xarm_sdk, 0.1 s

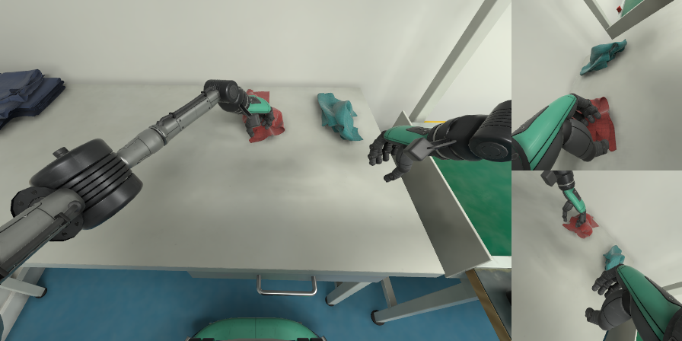R 443 -280 917, 0 0 -100, 96 26 0, 33, tips 15 23 124, 21 70 126, 4 71 125, -13 71 122, -28 73 109. L 677 -11 823, 14 1 -99, -61 79 -8, 40, tips 15 -19 124, 21 -75 126, 4 -74 125, -13 -74 122, -28 -77 109. Base. Head 0 46. Camera 123 0 1313, 62 0 -78, 0 -100 0
right.set_servo_cartesian([443.1, -279.7, 916.9, -179.9, -0.1, 105.2])
right.set_gripper_position(289)
right.move_thumb(15.0, 22.9, 124.5)
right.move_index(21.0, 70.4, 125.5)
right.move_middle(4.2, 70.8, 125.3)
right.move_ring(-12.6, 70.8, 122.0)
right.move_little(-27.9, 72.9, 108.9)
left.set_servo_cartesian([676.9, -11.3, 823.4, -175.3, 6.9, -141.7])
left.set_gripper_position(357)
left.move_thumb(15.1, -19.1, 124.5)
left.move_index(21.2, -74.6, 125.5)
left.move_middle(4.0, -74.2, 125.2)
left.move_ring(-12.8, -74.2, 122.0)
left.move_little(-27.8, -77.1, 109.4)
base.move(0.0, 0.0, 0.0)
head.move(-0.1, 45.9)

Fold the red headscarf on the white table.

right.set_servo_cartesian([443.1, -279.8, 916.9, -179.9, -0.1, 105.2])
right.set_gripper_position(288)
right.move_thumb(14.9, 23.1, 124.5)
right.move_index(20.9, 71.0, 125.2)
right.move_middle(4.1, 71.4, 125.3)
right.move_ring(-12.6, 70.2, 122.0)
right.move_little(-27.9, 73.0, 108.9)
left.set_servo_cartesian([676.1, -10.4, 822.0, -175.3, 6.9, -141.7])
left.set_gripper_position(356)
left.move_thumb(14.9, -18.6, 124.4)
left.move_index(21.6, -75.0, 125.8)
left.move_middle(4.1, -74.2, 125.8)
left.move_ring(-12.8, -74.8, 122.0)
left.move_little(-27.7, -77.3, 109.4)
base.move(0.0, 0.1, 0.0)
head.move(0.0, 45.9)
